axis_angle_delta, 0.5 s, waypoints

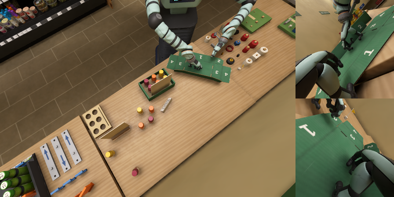R 530 104 0, 0 -1 -100, 42 91 -1, 28, tips 13 12 90, 13 67 90, 5 37 63. L 435 248 19, 32 -20 -93, -79 49 -38, 28, tips 13 -11 90, 13 -68 91, 5 -36 62. Base. Camera 1104 -210 956, -32 -6 -95, 0 100 -6

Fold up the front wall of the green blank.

right position: 0.0 -0.1 -1.4; rotation: 0.68 0.67 0.29 0.2; gripper: 3.1; thumb: -0.1 -0.2 0.1; index: -0.1 0.3 0.2; middle: 0.0 0.0 0.0
left position: 0.6 -0.2 -2.4; rotation: 0.23 0.97 0.10 0.1; thumb: 0.0 0.0 0.0; index: 0.0 0.1 0.0; middle: 0.0 0.0 0.0
base: 0.0 0.0 0.0
